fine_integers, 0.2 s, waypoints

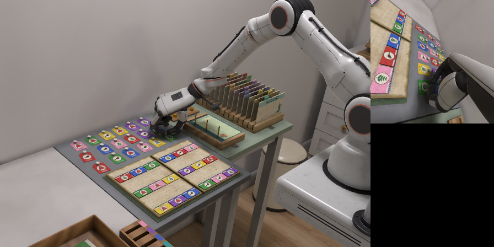R 759 33 4, 20 1 -98, 45 89 10, 0, tips 24 51 155, 26 78 157, 9 62 101, -14 57 90, -30 56 81. Base. Camera -253 1001 825, 60 -64 -48, -69 -72 9
75880,3315,421,6943,28621,847,0,2419,5087,15472,2599,7838,15672,903,6151,10124,-1405,5678,9022,-2997,5563,8113,0,0,0

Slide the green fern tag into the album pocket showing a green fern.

75901,3452,1218,6942,28619,852,0,2619,6387,14872,2813,6652,14991,903,6151,9624,-1404,5678,8622,-2897,5663,7712,-10,2,0
